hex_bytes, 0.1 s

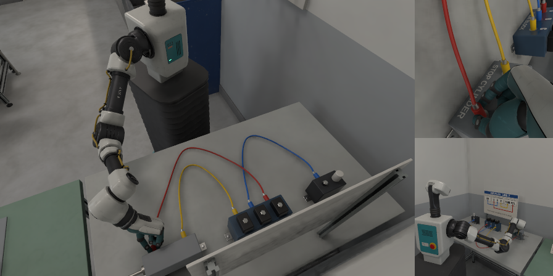R -192 784 164, 6 78 -63, 89 24 38, 1, tips 15 36 123, 18 60 126, 7 45 63, -10 43 56, -22 42 50. Base. Camera 1700, -2 80 61, 100 3 0

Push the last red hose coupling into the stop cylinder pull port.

8158097F6800800800FFF800800800800800800800800800800800800800800800800800800
